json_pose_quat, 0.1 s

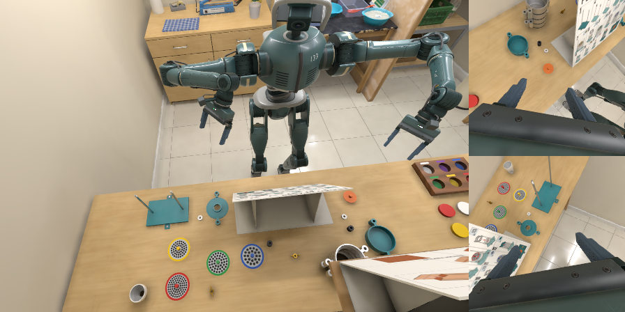R 360 -388 318, 31 -41 -86, -79 -61 0, 110. L 512 299 277, 31 -41 -86, -79 -61 1, 78. Base. Camera 932 -324 983, -56 1 -83, 11 99 -6
{"right": {"position": [0.360, -0.388, 0.318], "rotation": [0.117, 0.866, -0.424, 0.238], "gripper": 0.110}, "left": {"position": [0.512, 0.299, 0.277], "rotation": [0.120, 0.865, -0.427, 0.236], "gripper": 0.078}, "base": [0.000, 0.000, 0.000]}

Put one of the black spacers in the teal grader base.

{"left": {"position": [0.544, 0.272, 0.239], "rotation": [0.117, 0.879, -0.378, 0.264], "gripper": 0.042}}
